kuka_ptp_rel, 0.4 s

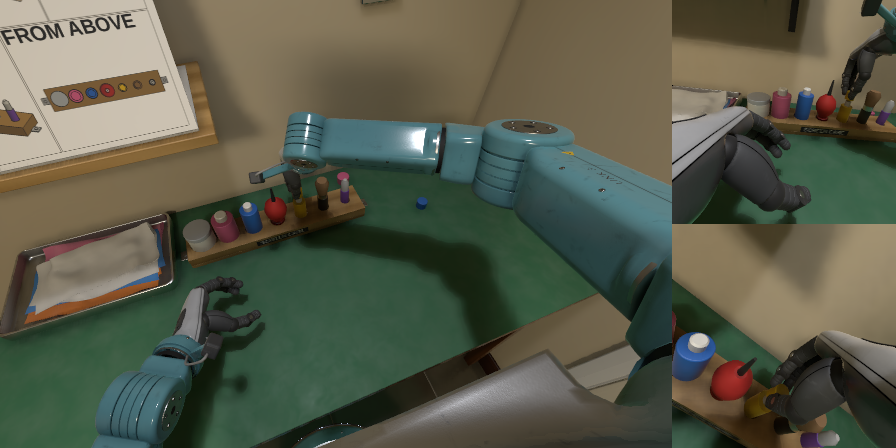R joints 74 23 -83 79 37 -67 69, 606 -104 871, -2 2 -100, 100 -7 -2, 10, tips 16 33 123, 23 55 124, 5 60 125. L joints -8 12 -25 121 2 -45 64, 408 50 834, 24 -70 -67, -95 -32 0, 52, tips 15 -14 124, 21 -81 126, 4 -80 125. Torso joints 317. Base. Head -20 53. Camera 135 -25 1365, 57 -21 -80, -34 -94 0

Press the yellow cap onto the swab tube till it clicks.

R: PTP_REL {A1 -0.29, A2 -0.47, A3 -0.07, A4 -1.01, A5 0.24, A6 0.15, A7 -0.43}
R: GRIP(0.0)
R: SET_middle({middle_x 0.3, middle_y -1.5, middle_z -1.4})
